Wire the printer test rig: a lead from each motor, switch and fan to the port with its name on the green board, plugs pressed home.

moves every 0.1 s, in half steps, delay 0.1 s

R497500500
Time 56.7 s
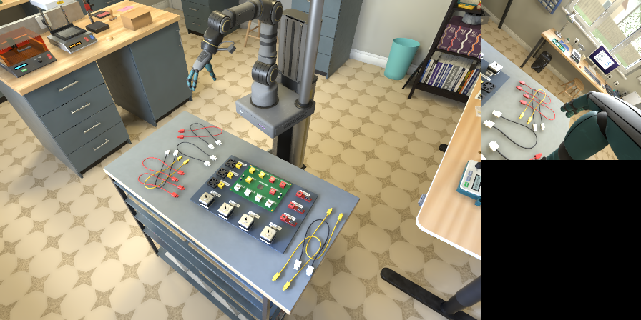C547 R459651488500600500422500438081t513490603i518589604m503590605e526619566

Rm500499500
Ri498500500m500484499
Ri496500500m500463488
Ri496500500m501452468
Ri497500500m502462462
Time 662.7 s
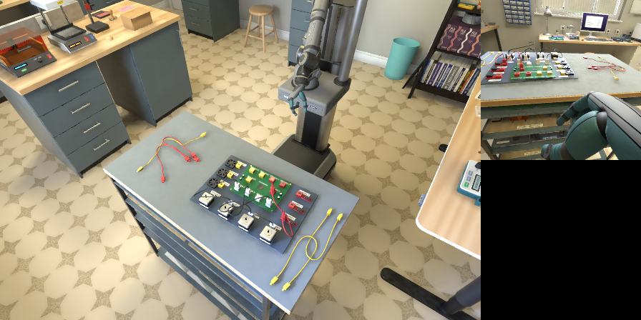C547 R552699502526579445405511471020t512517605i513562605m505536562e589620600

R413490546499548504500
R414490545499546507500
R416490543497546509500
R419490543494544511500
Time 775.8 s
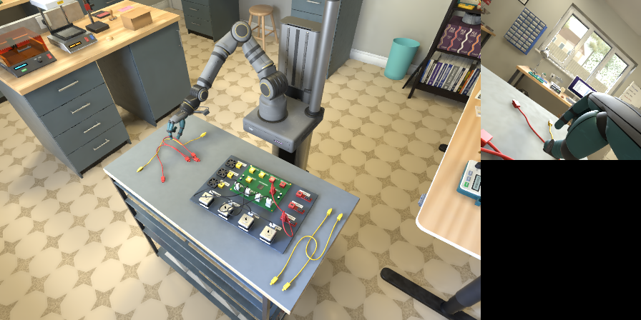C547 R422707476481584450432452445011t512523605i513556605m505537562e493644567

R511512507472494466500
R509512505474492465500
R508512504477490462500
R507512505478490461500e491614530
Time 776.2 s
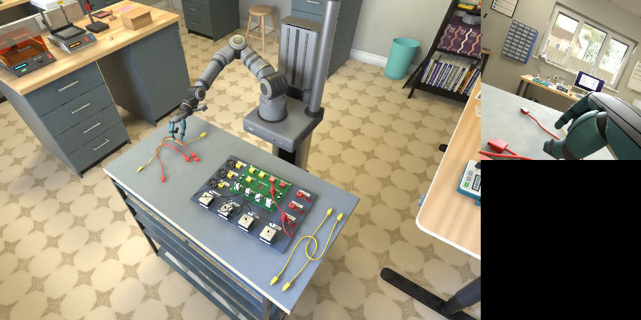C547 R424709477498578438425458450011t512523605i513556605m505537562e491662579

R508514504480490460500e493580513
R508514504481488461500e490546500
R507514502484486461500e487522493
R506512501488484460500e480508485
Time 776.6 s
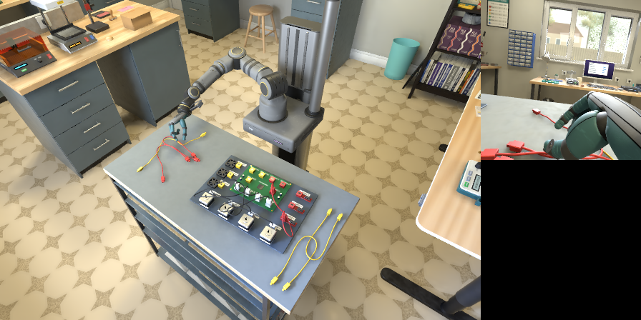C547 R426711478520568430419471449011t512523605i513556605m505537562e489678583

R506510501490482459500e476504480
R506512501493482459500e474504477
R506512501493482459500e473506476
R507518497494486464500e477502478
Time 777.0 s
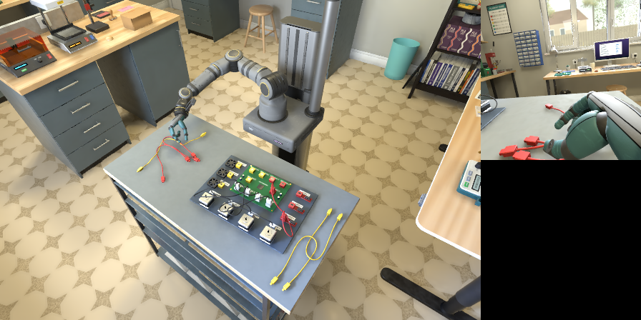C547 R428713478546554429420490440011t512523605i513556605m505537562e484680579

R509526492496488470500e477504478
R511530488498492481500e485504484
R511528488500496490500e488504489
R508522491e496500495
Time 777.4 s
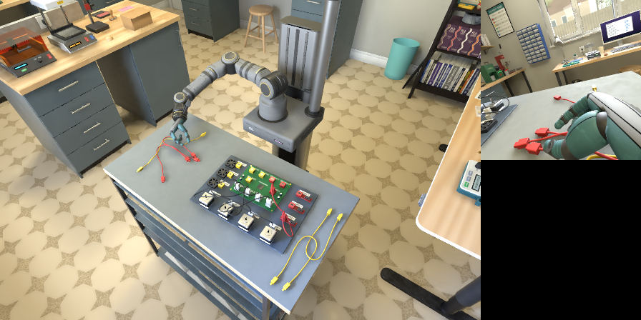C547 R430717477557545431423499436011t512523605i513556605m505537562e481680576

hold
hold
hold
hold
R506502495
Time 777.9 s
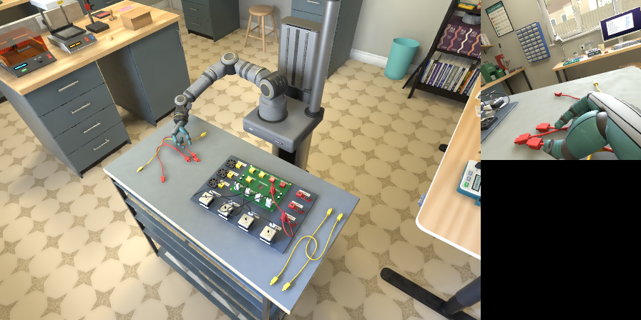C547 R431719476557545431423500436011t512523605i513556605m505537562e481680575

R513506487501500502500e497492497
R520512481501498502500e499482496
R524516478503498503500e497478493
R517520483e497486493
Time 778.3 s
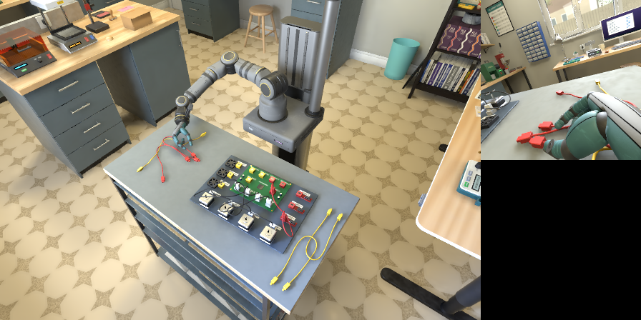C547 R433720475557545432423500436011t512523605i513556605m505537562e481679575

R510520490e495494494
R503520495e496498495
R502516496e496496495
R502512496
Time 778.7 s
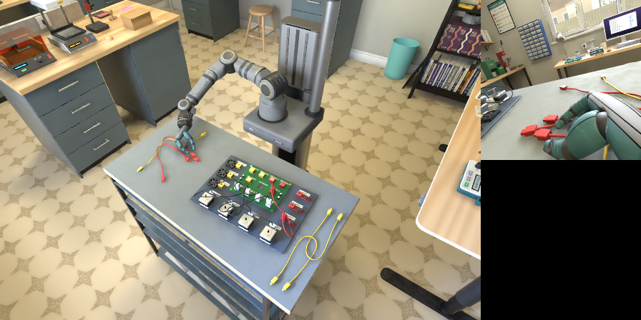C547 R435724472557546432424500435011t512523605i513556605m505537562e480677573

R504506492
R506502488e497488493
R506500485
R507500484
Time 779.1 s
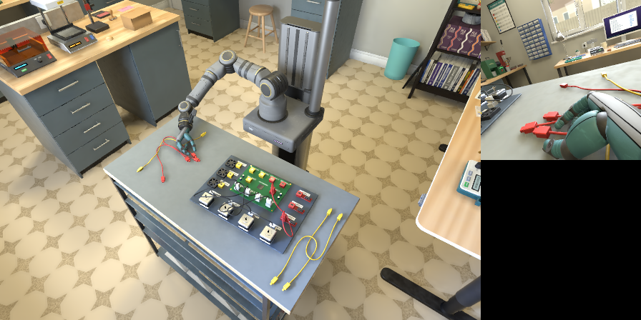C547 R436725471557546432424500435011t513523605i513556605m505537562e479677573

R507500484e495488491
R507500487e495486491
R505502491
hold
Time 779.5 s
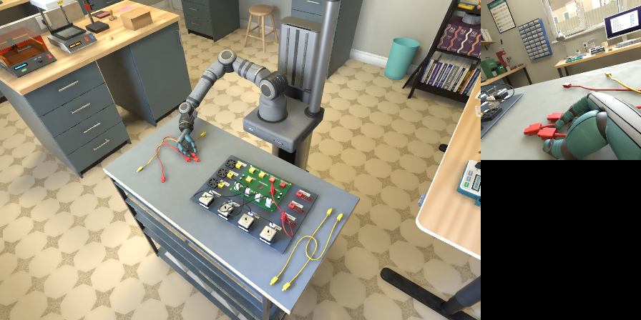C547 R437725469557547432424500435011t513523605i513556605m505537562e478674571

hold
hold
Rt499506500i500495500
hold
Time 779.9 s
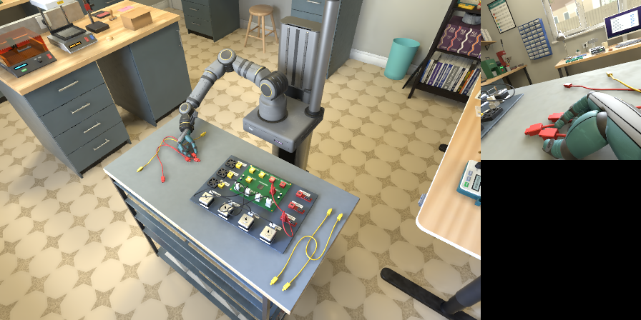C547 R437725469557547432424500435011t513523605i513556605m505537562e478674571

Ri500495500
Rt499506500i500494500
Rt499503499i500497499
Rt500509497i502491497m500500499
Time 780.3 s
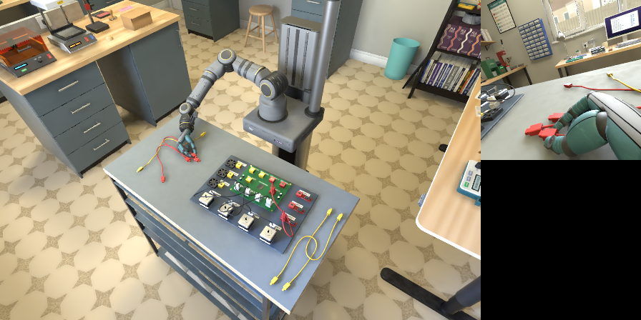C547 R437725468557546432424499435004t514528605i513552606m505537562e478674571

Rt501515495i503485495m500500497
Rt501517494i503483494
R500496500t500512497i501488497m500500497
R499488498t499509498i500492498m500500497
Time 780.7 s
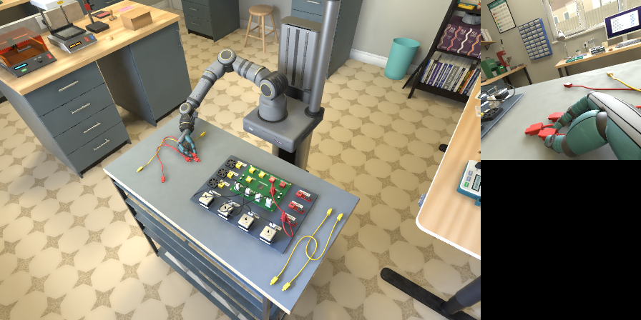C547 R437725468557546432424500435002t514529605i514550606m505537560e478674571

R499474498e503470495
R497458500m500500497e505456491
R496448501
R496448501
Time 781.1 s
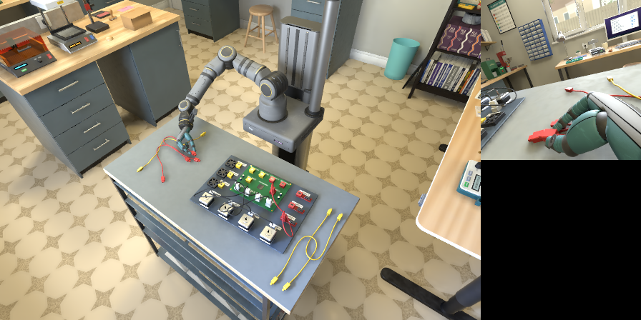C547 R437720468557547432424500435003t513529605i513551606m505537557e479670570

R496460501
hold
hold
hold
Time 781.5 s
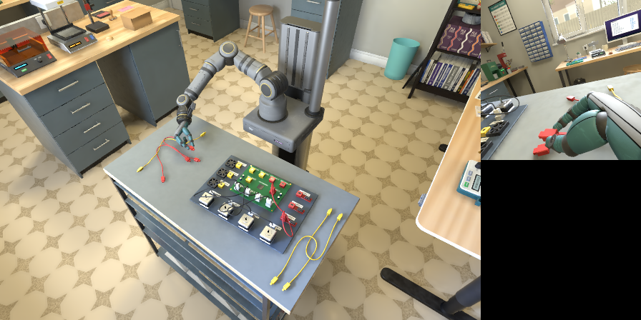C547 R437714469557547432424500435003t513529605i513551606m505537556e480664569

hold
R497480500502502499500t501511496i502489496m500501498
R493456501t501512496i502488496
R488420504503504497500
R485394504503506497500m500500498
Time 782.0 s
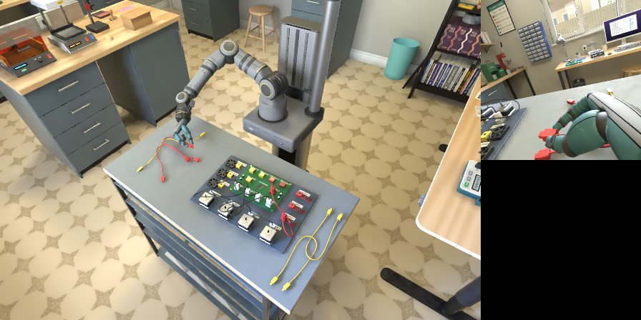C547 R436709469557547432423500436003t513529605i513551606m506538554e481662569

R488376502506508498500
R496370495506508498500t501514495i502486495
R504368489506508498500t501516494i502484494
R510368484505506496500t502518493i503482493
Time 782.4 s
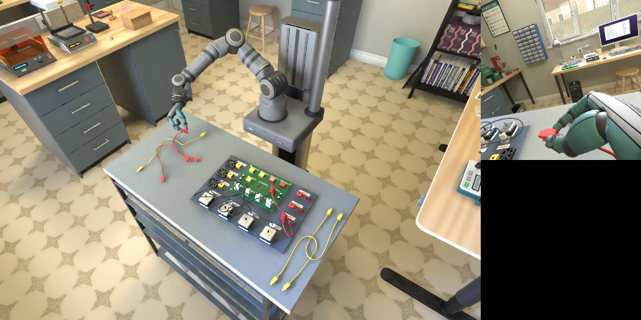C547 R434685469554549431420504440002t513529605i513550606m506538553e489646565

R516368482505506496500t502519493i504481492
R518368481505506496500t502521492i504479491
R519370479503508497500t503522491i502478490
R519370479503508497500t506521492i496479490
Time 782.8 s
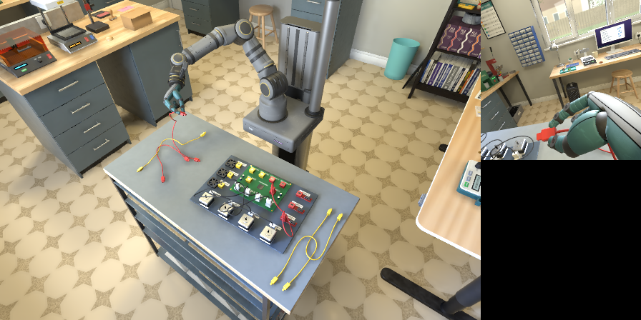C547 R437664466552550431418507443000t509531604i519549606m506538553e496637561

R518370481503508495500t510521492
R516368485503506495500
R512374496505506496500i504479491
R504382512505506496500
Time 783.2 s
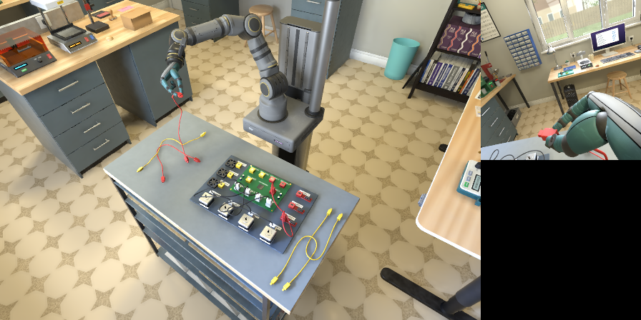C547 R440641463550550430415511448002t514529605i513550606m506538553e504629553

R488400543505508496500t502523491
R473416571503508495500
R460432594503508497500
R457442599503506497500t499522491
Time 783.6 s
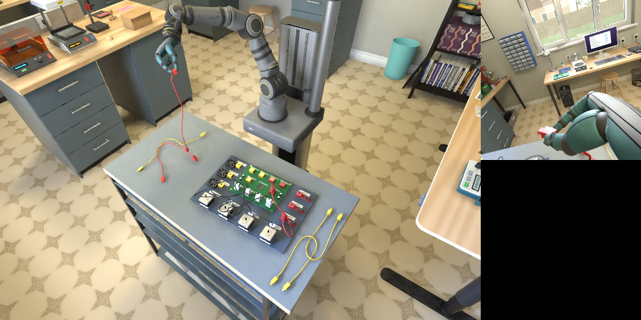C547 R438623472548551429413514452002t516529605i513550606m506538553e505627548

R463454584503504497500
R471468562503504497500
R484482534
Rt500519492i504481492
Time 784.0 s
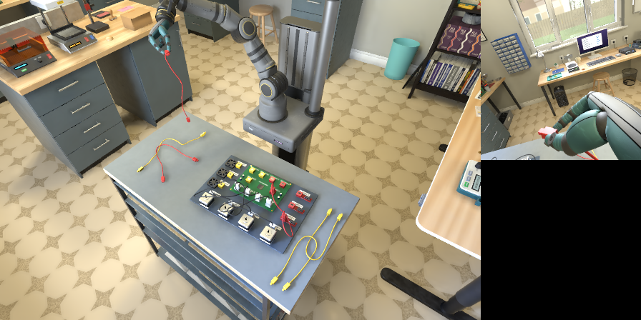C547 R431615486546552428412516456002t515530605i513550606m506538553e497630549

Rt498513496i502487496
Rt498511496i502489496
hold
Rt501511496i502488496
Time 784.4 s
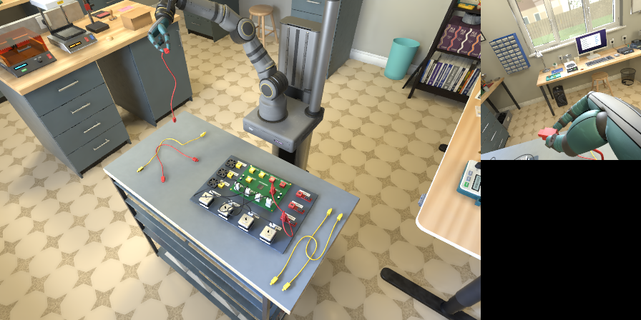C547 R431615487546552428412516456003t512529605i513551606m506538553e497631548

hold
hold
hold
hold
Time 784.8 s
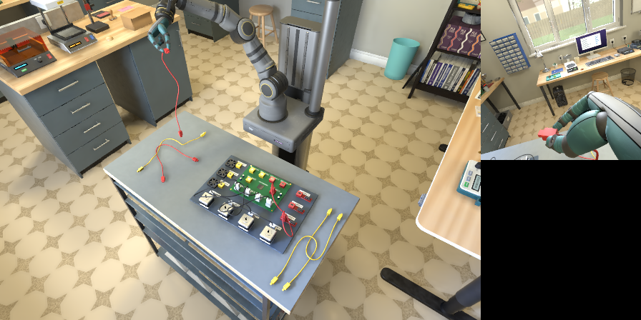C547 R431615487546552428412516455003t512529605i514551606m506538553e497631548

hold
hold
hold
hold
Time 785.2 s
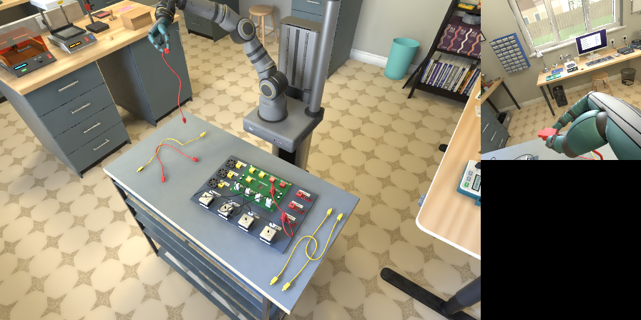C547 R431615487546552428412516455003t512529605i514551606m506538553e497631548

hold
hold
hold
hold
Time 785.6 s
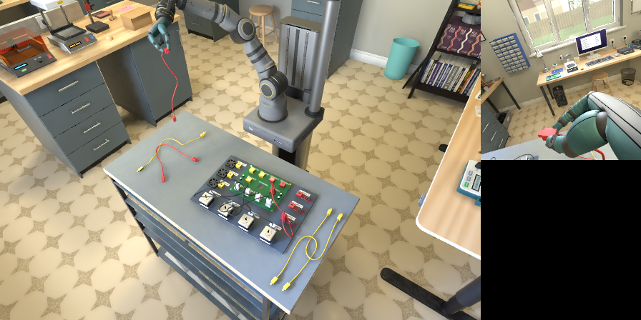C547 R431615487546552428412516455003t512529605i514551606m506538553e497631548

hold
hold
hold
hold
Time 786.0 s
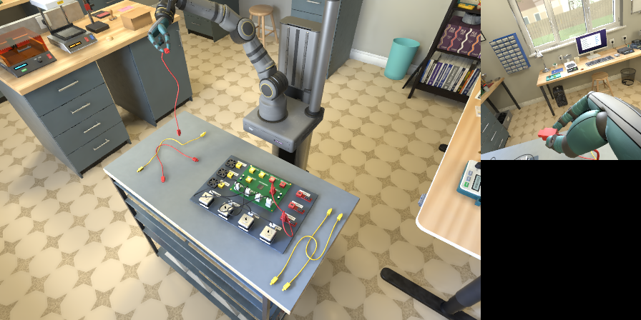C547 R431615487546552428412516455003t512529605i514551606m506538553e497631548

hold
hold
hold
hold
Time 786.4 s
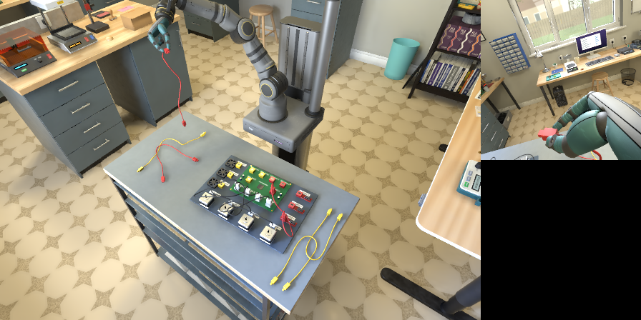C547 R431615487546552428412516455003t512529605i514551606m506538553e497631548

Rt503511497
hold
hold
hold
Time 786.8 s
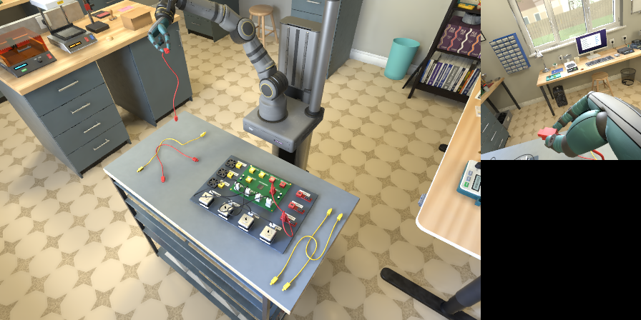C547 R431615487546552428412516455003t514529605i514551606m506538553e497631548

hold
hold
hold
hold
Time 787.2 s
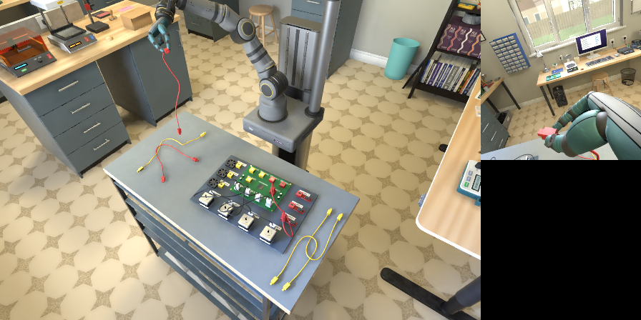C547 R431615487546552428412516455003t514529605i514551606m506538553e497631548

hold
hold
hold
hold
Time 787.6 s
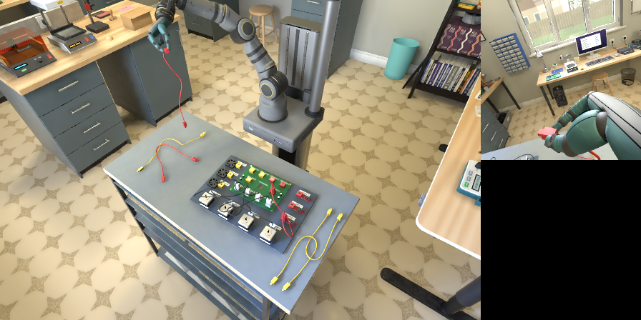C547 R431615487546552428412516455003t514529605i514551606m506538553e497631548

hold
hold
hold
hold
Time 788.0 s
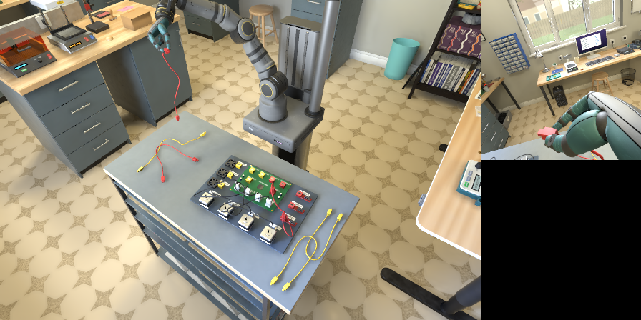C547 R431615487546552428412516455003t514529605i514551606m506538553e497631548

Rt500512496
hold
hold
hold
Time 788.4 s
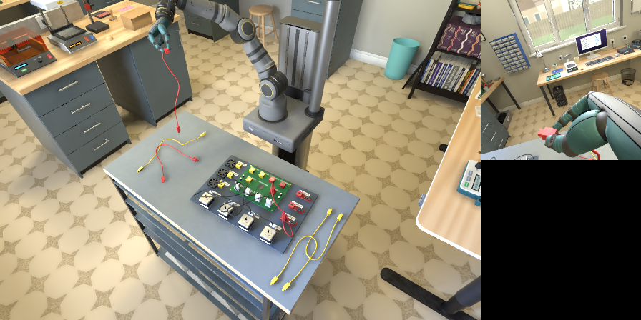C547 R431615487546552428412516455003t513529605i514551606m506538553e497631548

hold
hold
hold
hold
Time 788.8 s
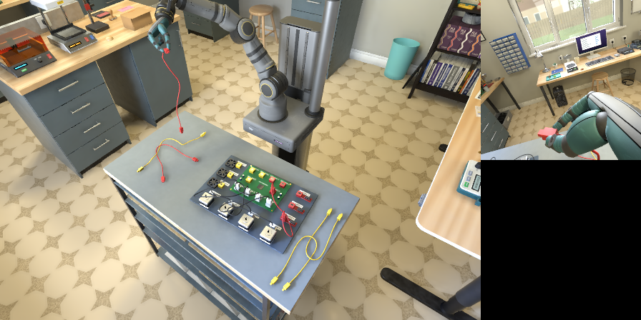C547 R431615487546552428412516455003t513529605i514551606m506538553e497631548

hold
hold
hold
hold
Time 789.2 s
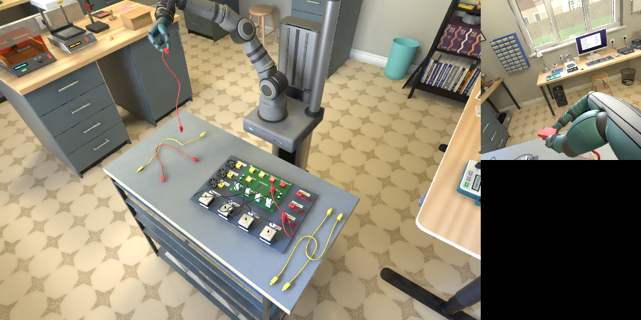C547 R431615487546552428412516455003t513529605i514551606m506538553e497631548

hold
hold
hold
hold
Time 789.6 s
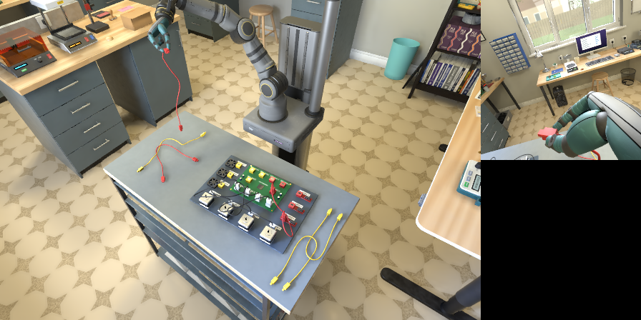C547 R431615487546552428412516455003t513529605i514551606m506538553e497631548

B500493500
B501480500
B503464500
B504451499
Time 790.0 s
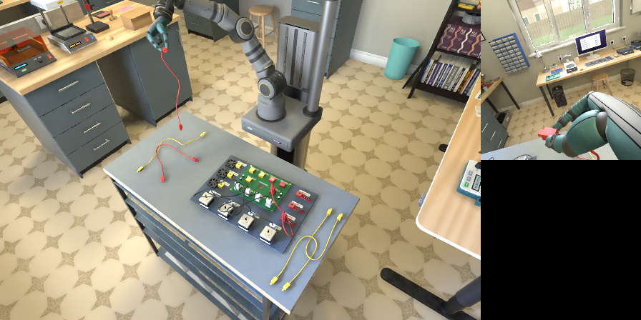C547 R428615489546553428412516456003t513529605i514551606m506538553e495631550

B504444499
B503443499
B503450500
B503461500
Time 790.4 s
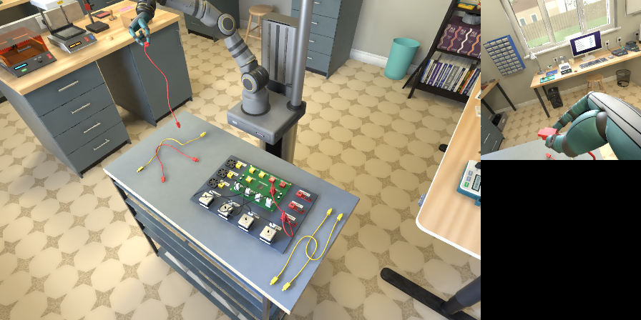C547 R407615504546552428412516456003t513529605i514551606m506538553e473631565

B502477500
hold
hold
hold
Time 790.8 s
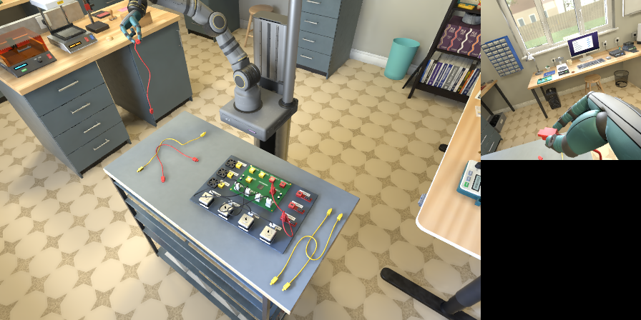C547 R403615507546552428412516456003t513529605i514551606m506538553e468631569

hold
hold
hold
hold
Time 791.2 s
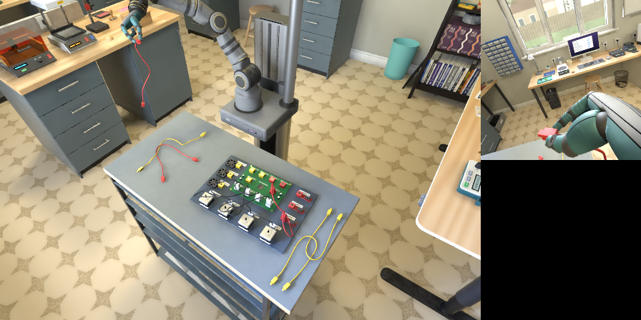C547 R402615507546552428412516456003t513529605i514551606m506538553e468631569

hold
hold
hold
hold
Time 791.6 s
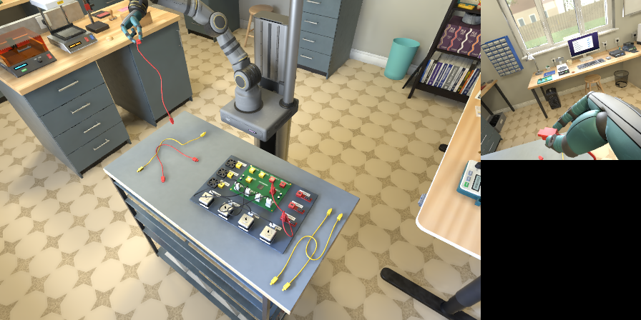C547 R402615507546552428412516456003t513529605i514551606m506538553e468631569

hold
hold
hold
R515502490503494503500
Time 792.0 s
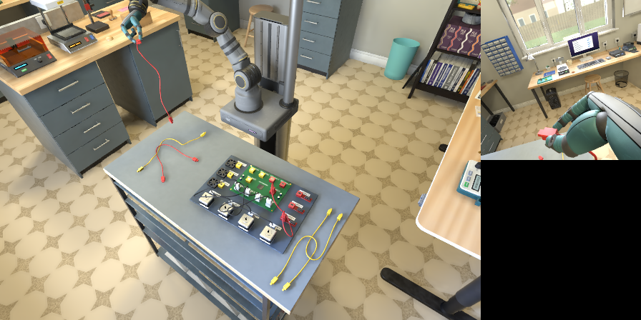C547 R402615507546552428412516456003t513529605i514551606m506538553e468631569

R535504477505486503500
R565506460509476508500
R589510445513468510500
R604512438514462514500
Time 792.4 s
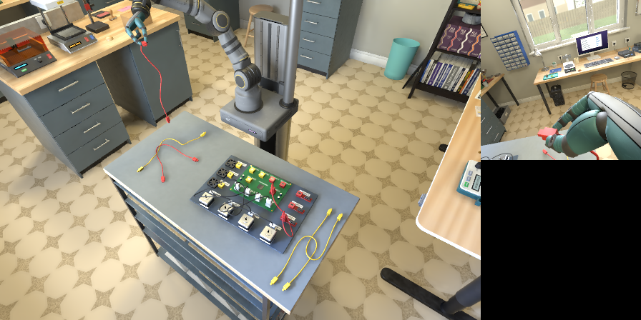C547 R412616502552558436417515446003t513529605i514551606m506538553e473628568

R612512435515458516500t502512496i501487496
R612512435514458517500t503514496i502485495
R613512433514458517500t503516495i503483494
R613514433512458518500t502518493i503481492
